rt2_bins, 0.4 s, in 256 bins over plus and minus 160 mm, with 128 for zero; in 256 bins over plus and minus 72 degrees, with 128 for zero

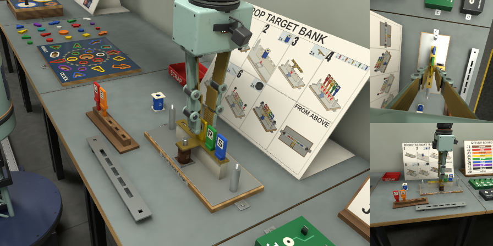R 454 -704 112, 0 0 -100, -100 -2 0, 26. Base. Camera 81 -1218 506, 45 71 -54, 86 -51 6

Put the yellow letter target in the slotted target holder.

0 128 128 128 128 128 128 255 128 128 128
